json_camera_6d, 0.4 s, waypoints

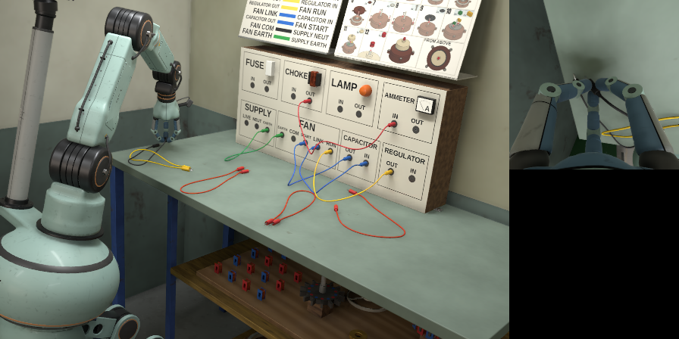R -305 -108 1992, -10 83 55, 11 56 -82, 8, tips 0 -12 144, 10 5 145, -11 5 145. Base. Camera 630, 7 -94 -34
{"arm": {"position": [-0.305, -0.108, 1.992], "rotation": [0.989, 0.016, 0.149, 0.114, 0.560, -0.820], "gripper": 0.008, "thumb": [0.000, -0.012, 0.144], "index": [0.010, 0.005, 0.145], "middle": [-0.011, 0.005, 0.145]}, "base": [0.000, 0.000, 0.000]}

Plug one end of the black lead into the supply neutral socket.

{"arm": {"position": [-0.236, -0.132, 1.979], "rotation": [0.985, 0.173, -0.017, -0.132, 0.679, -0.722], "gripper": 0.000, "thumb": [0.000, -0.007, 0.141], "index": [-0.006, -0.001, 0.136], "middle": [0.005, -0.001, 0.136]}, "base": [0.000, 0.000, 0.000]}
